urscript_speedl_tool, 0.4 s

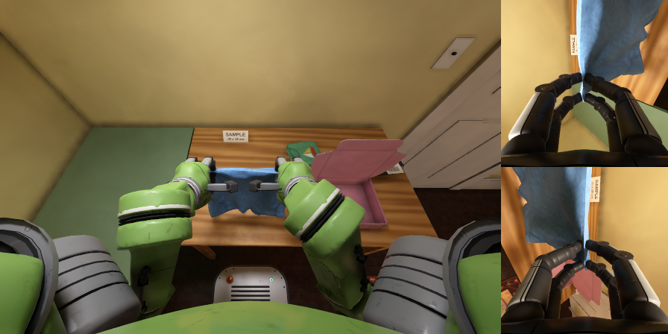R 88 410 247, 0 72 69, 0 -69 72, 0, tips 19 -8 146, 18 8 147, -18 8 147, -18 -7 147. L -114 409 246, 0 72 70, 0 70 -72, 0, tips 18 6 147, 18 -10 147, -18 -9 148, -18 7 147. Base. Head 0 57. Camera 795, 0 84 54, 100 0 0

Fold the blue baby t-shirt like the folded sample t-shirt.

speedl(in_tool([0.000, 0.000, 0.000, 0.00, 0.00, 0.00]), a=5) # right
rq_move(255) # right
set_thumb([0.000, 0.000, 0.000]) # right
set_index([0.000, 0.000, 0.000]) # right
set_middle([0.000, 0.000, 0.000]) # right
set_ring([0.000, 0.000, 0.000]) # right
speedl(in_tool([0.000, 0.000, 0.000, 0.00, 0.00, 0.00]), a=5) # left
rq_move(255) # left
set_thumb([0.000, 0.000, 0.000]) # left
set_index([0.000, 0.000, 0.000]) # left
set_middle([0.000, 0.000, 0.000]) # left
set_ring([0.000, 0.000, 0.000]) # left
set_base([0.000, 0.000, 0.000])
set_head([0.00, 0.00])
